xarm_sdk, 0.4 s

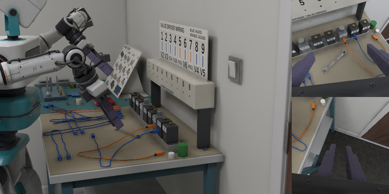R 504 -382 211, 44 24 -87, 48 -88 0, 23. L 431 103 288, 69 -5 -72, 4 -99 10, 128. Base. Camera 635 -1699 626, -3 97 -24, 100 2 -2
right.set_servo_cartesian([503.6, -382.4, 210.8, -180.0, -30.0, 28.8])
right.set_gripper_position(152)
left.set_servo_cartesian([430.8, 102.6, 288.4, 171.8, -43.4, 7.8])
left.set_gripper_position(850)
base.move(0.0, 0.0, 0.0)

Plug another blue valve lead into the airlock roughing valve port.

right.set_servo_cartesian([503.6, -382.3, 210.8, -180.0, -30.0, 28.8])
left.set_servo_cartesian([423.3, 89.4, 279.4, 172.4, -43.4, 3.3])
left.set_gripper_position(584)
